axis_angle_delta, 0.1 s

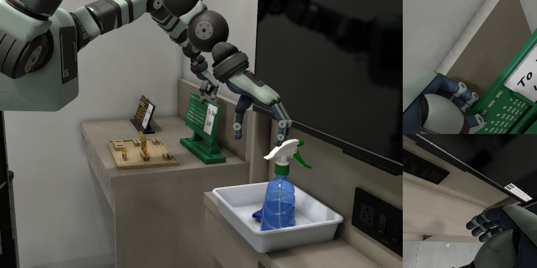R 538 -321 299, -1 1 -100, 93 -36 -1, 61, tips 13 3 105, 17 76 105, 3 76 105, -11 76 102. L 475 583 189, -23 -6 -97, -93 -28 24, 4, tips 13 -29 104, 20 -46 105, 6 -45 105, -8 -36 47. Base. Camera 415 -1110 507, 3 97 -25, 100 -2 2

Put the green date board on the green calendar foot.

right position: 0.0 0.0 0.0; rotation: 0.99 0.17 0.01 0.1; gripper: 6.1; thumb: 0.1 0.0 0.0; index: 0.0 0.1 0.0; middle: 0.0 0.0 0.0
left position: 1.1 -1.8 -1.5; rotation: 0.62 0.72 -0.30 1.7; gripper: 0.0; thumb: 0.1 -1.1 -0.4; index: -0.2 0.4 -0.2; middle: -0.1 0.6 -0.3; ring: 0.0 0.0 0.0
base: 0.0 0.0 0.0
